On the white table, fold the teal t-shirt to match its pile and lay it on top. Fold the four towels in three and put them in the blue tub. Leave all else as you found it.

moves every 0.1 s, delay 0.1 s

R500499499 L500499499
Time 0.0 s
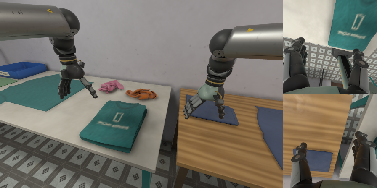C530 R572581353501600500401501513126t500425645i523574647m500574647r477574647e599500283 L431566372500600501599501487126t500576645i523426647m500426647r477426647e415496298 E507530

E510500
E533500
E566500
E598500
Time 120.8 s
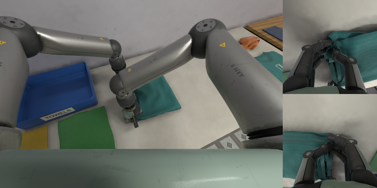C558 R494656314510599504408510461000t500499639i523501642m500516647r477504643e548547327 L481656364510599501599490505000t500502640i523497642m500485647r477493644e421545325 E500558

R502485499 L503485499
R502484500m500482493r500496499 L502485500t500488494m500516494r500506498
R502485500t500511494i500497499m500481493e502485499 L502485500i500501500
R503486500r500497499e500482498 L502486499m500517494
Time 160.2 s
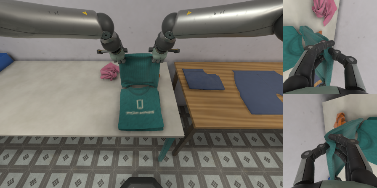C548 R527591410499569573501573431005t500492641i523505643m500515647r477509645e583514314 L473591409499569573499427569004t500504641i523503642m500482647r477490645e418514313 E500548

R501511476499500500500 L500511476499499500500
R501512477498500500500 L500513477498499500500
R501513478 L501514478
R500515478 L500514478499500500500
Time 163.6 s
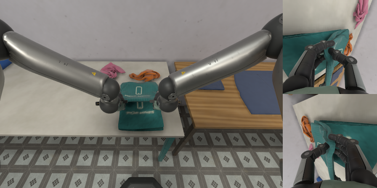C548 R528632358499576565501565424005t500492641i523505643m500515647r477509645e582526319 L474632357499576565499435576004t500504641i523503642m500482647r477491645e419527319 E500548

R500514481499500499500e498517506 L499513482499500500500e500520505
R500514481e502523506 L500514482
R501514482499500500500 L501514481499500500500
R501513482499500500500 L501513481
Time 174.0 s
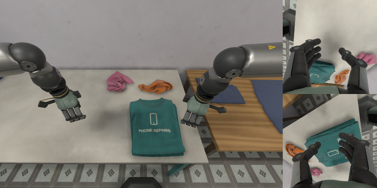C548 R560618327500600509465508407049t500465645i523533647m500532647r477533646e622520293 L427618334500600509467492594049t500534645i523468647m500468647r477468646e372529282 E500548

B554534499
B552534499
B546530499
B542527499
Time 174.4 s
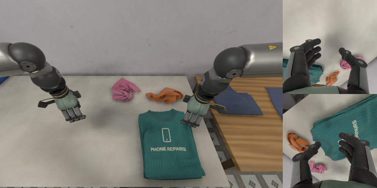C548 R560618326500600509465508407049t500465645i523533647m500532647r477533646e623520292 L427618333500600509467492594049t500534645i523468647m500468647r477468646e372529281 E500548

B534522499
B527517499
B519512499
B510507500
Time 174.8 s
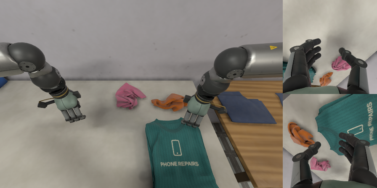C548 R560618326500600509465508407049t500465645i523533647m500532647r477533646e624520291 L428618333500600509467492594049t500534645i523468647m500468647r477468646e373529281 E500548

hold
hold
hold
hold
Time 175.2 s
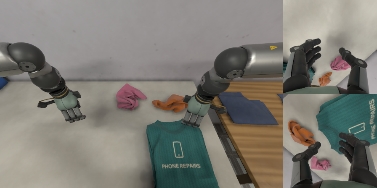C548 R560618326500600509465508407049t500465645i523533647m500532647r477533646e623520293 L427618333500600509467491594049t500534645i523468647m500468647r477468646e372529282 E500548

L500501501
hold
hold
hold
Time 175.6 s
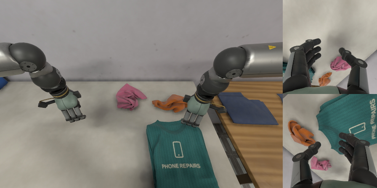C548 R560618326500600509465508407049t500465645i523533647m500532647r477533646e623520292 L427618333500600509467492594049t500534645i523468647m500468647r477468646e372529282 E500548

B500501499
B505506491
B514517474
B524529457
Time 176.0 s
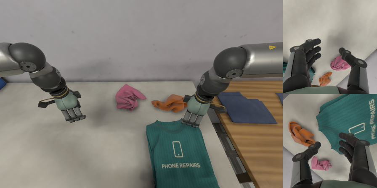C547 R559618327500600509465509407049t500465645i523533647m500532647r477533646e621520295 L427617334500600510467491594049t500534645i523468647m500467647r477468646e371529284 E500548

B530537447
B532538445
B528533451
B518522466
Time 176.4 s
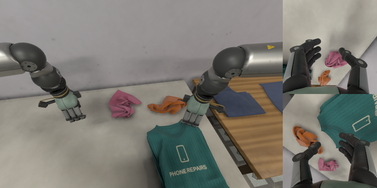C548 R560618326500600508465508407049t500465645i523533647m500532647r477533646e624520292 L428619333501600508467492594049t500534645i523468647m500467647r477468646e374529281 E500548

B507509485
hold
hold
hold
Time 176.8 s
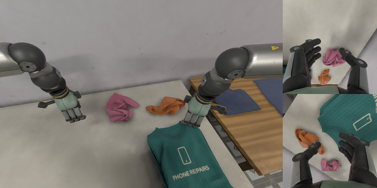C548 R560618326500600509464508407049t500465645i523533647m500532647r477533646e622520293 L427617333500600509467491594049t500534645i523468647m500467647r477468646e371529283 E500548

hold
hold
hold
hold
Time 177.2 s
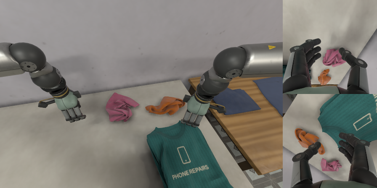C548 R560618326500600509465508407049t500465645i523533647m500532647r477533646e623520292 L427618333500600509467492594049t500534645i523468647m500467647r477468646e372529282 E500548

hold
hold
R494500504500501500500t500501500 L503500505500503500500
R487500510499502500500i500499500 L505501512499506500500
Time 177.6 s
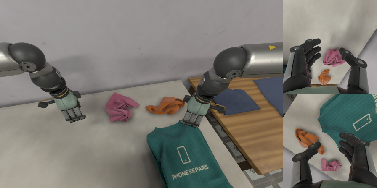C548 R559618327500600509464508407049t500465645i523533647m500532647r477533646e621520294 L428618334500600509469492595049t500534645i523468647m500467647r477468646e372529283 E500548

R483501513499503500500r500499500 L506501516499507500500
R482501514499503500500t500501500m500499500 L508501518499507500500
R481501514499503500500 L509500518500507501500
R478501515t500501500i500499500r500499500 L510500519500507501500t500499500
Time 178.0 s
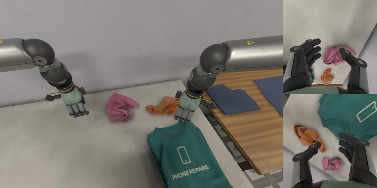C548 R551619333501600507460506409048t500466645i523532647m500532647r477532646e613519301 L431619342500600507479493598049t500534645i523468647m500467647r477468646e378527290 E500548

R476502517500502501500t500503500i500498500m500499500r500499500 L511501521500507500500
R476502518500503501500t500502500i500499500m500499500 L511502523500507500500
R474503520499503500500t500503500i500498500m500498500r500499500e470500518 L511503524499507500500e521496521
R473504521499503500500t500501500i500499500r500499500e467500518 L512503525499507500500i500501500m500501500r500501500
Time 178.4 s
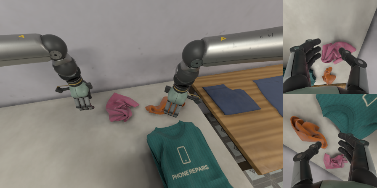C548 R540620342500600506457505410045t500468645i523531647m500531647r477531646e602519309 L436620352501600506490494599049t500534645i523468647m500467647r477468646e385526298 E500548

R472504521 L512504526500507500500
R472505521500502501500r500499500 L513505526500507500500
R471506521500503501500r500499500 L514505526500507501500
R472508521500503500500t500501500i500499500m500499500 L514506526500507501500
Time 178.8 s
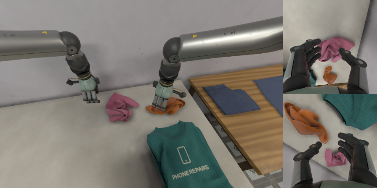C548 R527622352500600504453504412044t500469645i523530647m500530647r477530646e588522316 L442622364501600504501496600048t500534645i523468647m500468647r477468646e396526306 E500548

R473509521500502500500r500499500 L514507526500507500500
R472510521500502500500r500499500 L514509525500507500500
R472511521500503501500i500499500m500499500r500498500 L514510524500507500500
R474512520500503501500t500501500i500499500m500499500 L514510523500506500500
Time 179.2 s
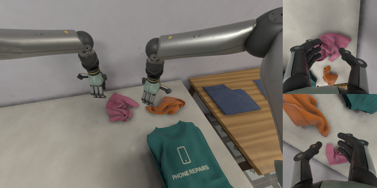C548 R515627361500600503450503414042t500469645i523529647m500529647r477529646e573527321 L448626375501600503511497599048t500534645i523468647m500468647r477468646e408529314 E500548

R476514518499503500500t500503500i500498500r500499500 L513511523500506501500t500499500i500501500m500501500r500501500
R477515517t500502500m500498500r500499500 L513512521500507501500
R478516516500502501500t500503499i500498499r500499500 L513513519500507500500
R479517515500503501500t500501500i500499500 L513514518500507500500t500499500m500501500
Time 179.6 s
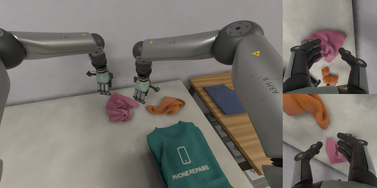C548 R504634370500600502446501416039t500471645i523527647m500528647r477528646e558534323 L453632385501600502521498598047t500533645i523469647m500469647r477469646e420534320 E500548

R482518513500503500500r500499500 L512514515500507500500
R484519512500503500500m500499500r500499500 L511514513500507501500
R487519510r500499500 L510514511500507501500
R490518507500502501500t500501500i500499500m500499500r500499500 L509514509500507500500t500499500i500501500r500501500
